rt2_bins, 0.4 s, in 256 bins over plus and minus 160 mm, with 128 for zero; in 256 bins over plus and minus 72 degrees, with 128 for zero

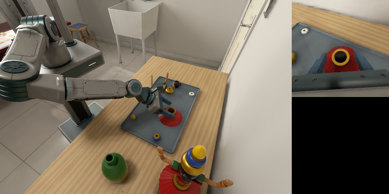R 675 199 71, 57 52 -63, 67 -74 0, 69. Base. Camera 870 -194 596, -46 52 -72, 76 64 -2

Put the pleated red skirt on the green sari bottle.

0 131 131 122 128 128 128 93 128 128 128
